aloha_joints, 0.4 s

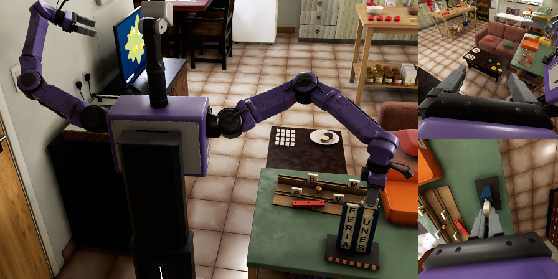R joints 140 58 -115 83 89 -89 163, -100 -722 260, 0 0 -100, -98 18 0, 10. L joints 148 71 70 70 117 110 -91, 480 378 652, 37 -82 -43, -93 -34 -13, 94. Torso joints 819. Base. Camera -1214 -348 1148, 85 12 -52, 12 -99 -3
[2.575, 1.231, 1.216, 1.221, 2.034, 1.922, -1.580, 1.00, 2.438, 1.010, -2.009, 1.454, 1.558, -1.556, 2.846, 0.11, 0.819, 0.000, 0.000, 0.000]

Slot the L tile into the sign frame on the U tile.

[2.575, 1.231, 1.215, 1.220, 2.034, 1.923, -1.581, 1.00, 2.418, 1.051, -1.927, 1.462, 1.539, -1.454, 2.799, 0.08, 0.819, 0.000, 0.000, 0.000]
